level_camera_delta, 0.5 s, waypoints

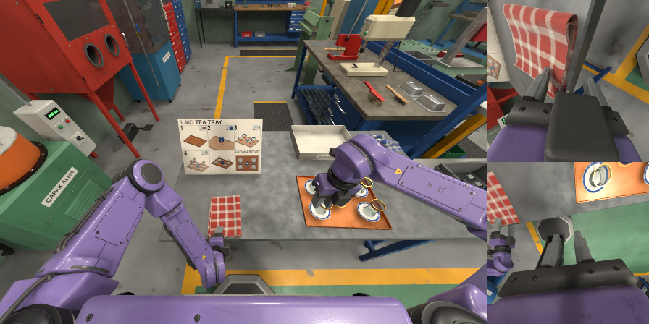R 237 457 223, 0 100 0, 100 0 2, 27. L -100 746 199, -2 76 64, 3 65 -76, 67. Base. Head 0 50. Camera 1542, 0 77 64, 100 0 0

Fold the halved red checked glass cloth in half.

R500500500 L500507497500500500500 B500500500
